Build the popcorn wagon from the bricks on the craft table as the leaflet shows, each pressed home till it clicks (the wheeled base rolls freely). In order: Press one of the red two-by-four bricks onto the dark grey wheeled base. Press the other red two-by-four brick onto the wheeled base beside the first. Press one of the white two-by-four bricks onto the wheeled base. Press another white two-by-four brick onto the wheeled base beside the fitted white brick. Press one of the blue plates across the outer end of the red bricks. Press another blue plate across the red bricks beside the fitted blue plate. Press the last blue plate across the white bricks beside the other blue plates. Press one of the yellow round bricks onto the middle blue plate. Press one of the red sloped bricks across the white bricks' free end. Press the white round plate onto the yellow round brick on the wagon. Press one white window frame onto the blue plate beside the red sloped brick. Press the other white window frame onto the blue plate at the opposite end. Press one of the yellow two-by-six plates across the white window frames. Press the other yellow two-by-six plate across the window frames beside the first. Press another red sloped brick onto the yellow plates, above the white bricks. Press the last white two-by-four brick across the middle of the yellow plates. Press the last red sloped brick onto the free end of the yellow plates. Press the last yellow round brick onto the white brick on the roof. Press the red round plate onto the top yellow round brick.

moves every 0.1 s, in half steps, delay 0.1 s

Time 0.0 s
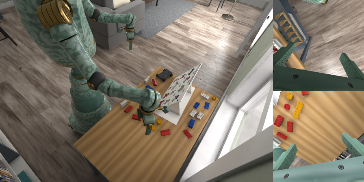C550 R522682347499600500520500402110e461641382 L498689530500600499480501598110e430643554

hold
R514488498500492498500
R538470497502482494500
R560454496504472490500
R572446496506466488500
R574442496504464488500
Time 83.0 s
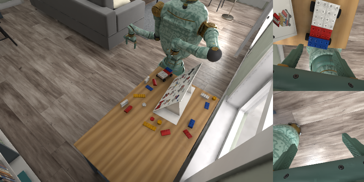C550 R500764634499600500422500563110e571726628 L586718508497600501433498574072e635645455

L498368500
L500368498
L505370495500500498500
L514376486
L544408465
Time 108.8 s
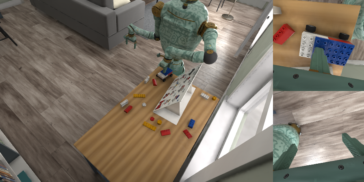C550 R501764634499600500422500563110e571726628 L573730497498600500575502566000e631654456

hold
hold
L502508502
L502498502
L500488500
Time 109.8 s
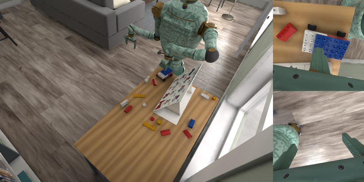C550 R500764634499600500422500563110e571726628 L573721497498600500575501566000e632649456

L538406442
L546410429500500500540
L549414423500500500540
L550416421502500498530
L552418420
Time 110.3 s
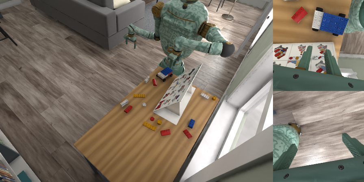C550 R500764634499600500422500563110e571726628 L582701484497600500575502566031e652636455

L552420418
L555424414
L555426412
L558432410
L560436407
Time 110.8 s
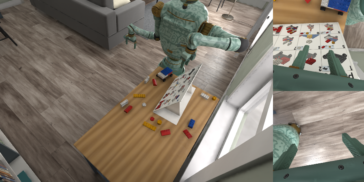C550 R500764634499600500422500563110e571726628 L597678460497600501575501566046e671629459

L563442403
L563448403
L561452403
L558456408
L547466427
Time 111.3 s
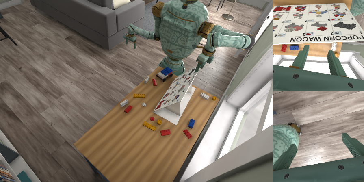C550 R500764634499600500422500563110e571726628 L613663436497600501575502566046e679626463

L535476447
L519486471
L508494489
hold
L500500500500500500500
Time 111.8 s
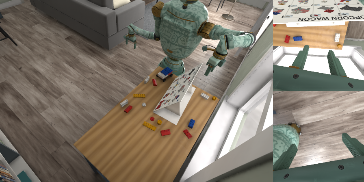C550 R500764634499600500422500563110e571726628 L620657424498600500575501566046e678623464

hold
hold
hold
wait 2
Le500506498
Le499516494
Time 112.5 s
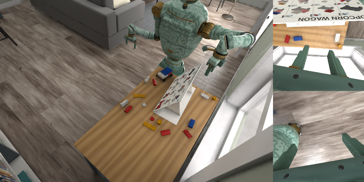C550 R500764634499600500422500563110e571726628 L620658424498600500575501566046e678623464

hold
Le497514493
hold
hold
hold
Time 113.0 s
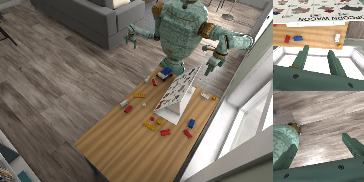C550 R500764634499600500422500563110e571726628 L620658424498600500575501566046e678626463

L515520505
L533544510
L554570517
L565588521
L573600524
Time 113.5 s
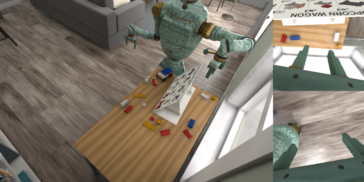C550 R500764634499600500422500563110e571726628 L626666425498600500575501566046e685632464

L573602524
L575602525500500500500
L575602525
L575602525
L575602525
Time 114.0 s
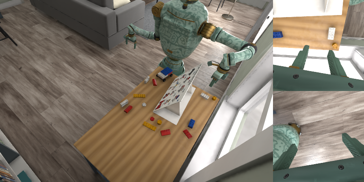C550 R500764634499600500422500563110e571726628 L643690430498600500575502566046e703650475

L575604527e548546563
L575602525e540548562
L571598524
L567594523
L552578517e520508536
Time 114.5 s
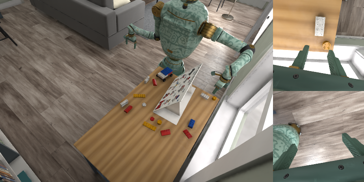C550 R500764634499600500422500563110e571726628 L665720437498600500575502566046e715661490

L533558510e511492516
L515530505
hold
hold
hold
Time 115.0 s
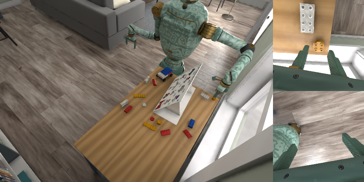C550 R500764634499600500422500563110e571726628 L673733439499600500575501566046e718662495

L502512500498488500500
L504526499498478500500e499494496
L504538499498476500500e496488489
L502542500498480500500e493484483
L502534500500488500500e494488487
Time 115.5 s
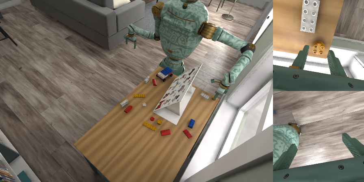C550 R500764634499600500422500563110e571726628 L673739439499600498565502576046e717661494

L502522502e495494491
Le499494496
hold
hold
L500498498498500500460
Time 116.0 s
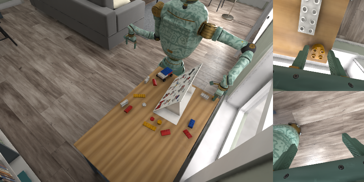C550 R500764634499600500422500563110e571726628 L673743439499600499562502578046e716658491

L500500500498500500460
L500500500500500500463
hold
L500496500
L500478500
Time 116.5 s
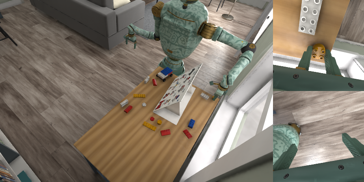C550 R500764634499600500422500563110e571726628 L673743439499600498562502578030e716658491

L499454504
L501428518500494500500
L502414537500490500500e528502549
L504412561502486500500
L503416576502482500500
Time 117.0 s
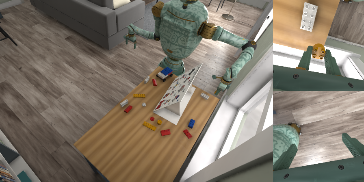C550 R500764634499600500422500563110e571726628 L674727444498600497559503581030e720658498

L504422582502480500500
L505426576502480500500e520492564
L504442561502484500500e512500551
L503460543502490500500
L502480525502494498500
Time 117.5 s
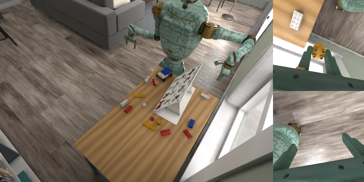C550 R500764634499600500422500563110e571726628 L675710461498600497546504589030e726657516

hold
hold
L500500500
hold
B499496503
B498489508
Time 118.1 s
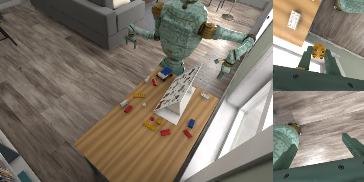C550 R500764634499600500422500563110e571726629 L675708464499600498544502590030e726656518

B498481514
B497473520
B496466526
B495459530
B494453534
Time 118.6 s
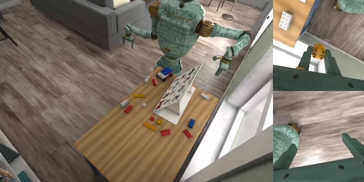C550 R491764635499600500419499559110e561726634 L675708476499600498539502592030e723656532

B494449538
B494446541
B493444542
B493444542
B494444541
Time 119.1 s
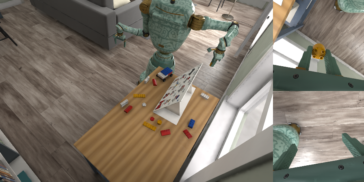C550 R468764636499600500412500547110e537726645 L672708504499600498526502597030e711656567

B494446540
B494449538
B494453535
B495459530
B496466525
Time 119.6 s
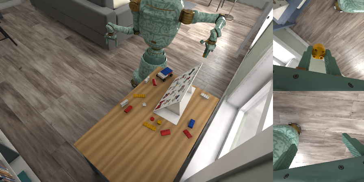C550 R446764635499600500406500535110e512726653 L665708530500600498513502599030e695656600

B496473520
B497480515
B498489508
B500496503
B502498501
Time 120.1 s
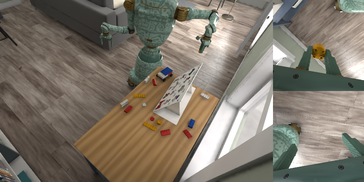C550 R432764632500600500404500528110e499726655 L659707545500600497505503600030e686656614

B505496502
B507494503
B509492504
B512489505
B515487506
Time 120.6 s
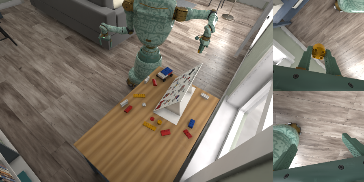C550 R430764630499600500404500527110e496726653 L658708544500600498504502600030e683656614

B517485507
B519482508
B522480510
B524479511
B526477511
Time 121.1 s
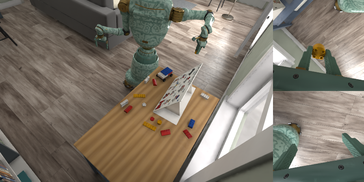C550 R419764620499600500403500524110e484726645 L649708541500600498501502600030e672656611

B528475512
B530473513
B532471514
B533469515
B534469515
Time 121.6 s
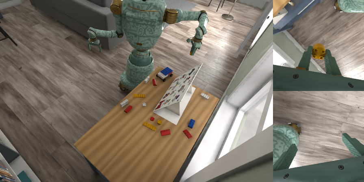C550 R402764603499600500402500520110e467726632 L636708535500600498497502600030e656656606

B536468516
B538466516
B539465517
B539465517
B540464518
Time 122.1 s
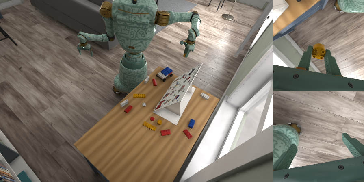C550 R382764582500600500401500514110e445726614 L620708527500600498491502600030e636656599

B541463518
B542463518
B541463518
B542463518
B542463518
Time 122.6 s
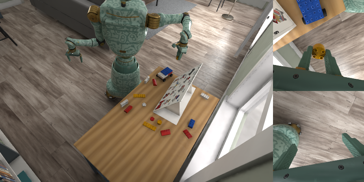C550 R362764556500600500400500507110e422726592 L602708517501600498485502599030e613656590

B542463518
B541463518
B540464518
B539465517
B539465517
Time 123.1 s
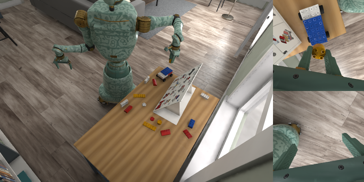C550 R343764529500600500400500501110e401726568 L585708505501600498478502598030e592656579

B538466516
B536467516
B535468516
B534470515
B532471514
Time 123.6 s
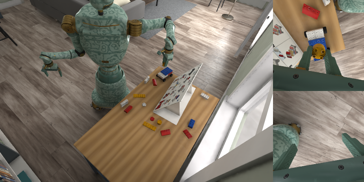C550 R328764505500600500400500496110e383726546 L572708495501600498473502596030e572656568

B530472513
B528474512
B527476511
B525478511
B522480510
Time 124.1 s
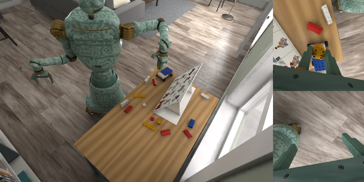C550 R315764482500600500400500490110e369726527 L559708484501600498468502595030e558656558

B520482509
B517485507
B515486507
B513488506
B511491505
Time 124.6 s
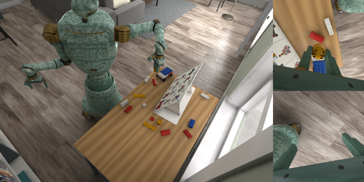C550 R309764468500600500401500487110e361726515 L552708477501600498465502594030e548656551

B508493503
B505495502
hold
hold
hold
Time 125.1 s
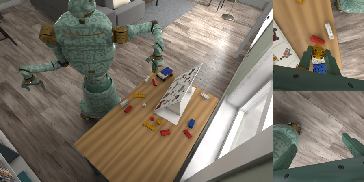C550 R306764462500600500401500486110e358726510 L549708475501600498464502593030e545656549

L514506515500494500500
L531514530500488500500
L552522550500482500500
L567530561500478500500e466508536
L577534569500474500500e465516535
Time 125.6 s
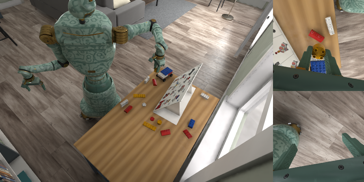C550 R306764462500600499401500486110e358726510 L554710479501600498459502591030e541656553

L579534573500472500500e469512530
L578534571502474499500e477508523
L572532565502476499500e486510512
L554532549502482499500
L531528530502488499500
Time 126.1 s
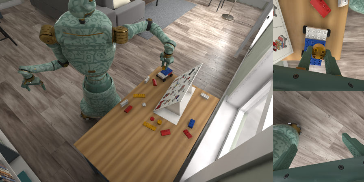C550 R306764462500600499401500486110e358726510 L575719498500600498438502578030e535659560

L513518513
L505506504
hold
L500498500
hold
hold
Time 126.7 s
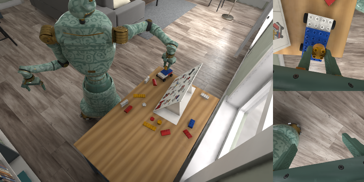C550 R306764462500600499401500486110e358726511 L580723502501600499434501575030e534660560

hold
L499500498
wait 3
L511504498
L520508494499500498500
L516508495
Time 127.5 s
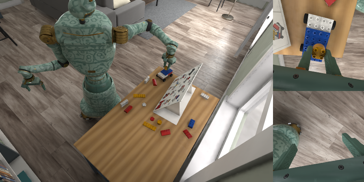C550 R306764462500600499401500486110e358726511 L580724502501600499434501575030e535660559

hold
hold
hold
L500506500
L500514500
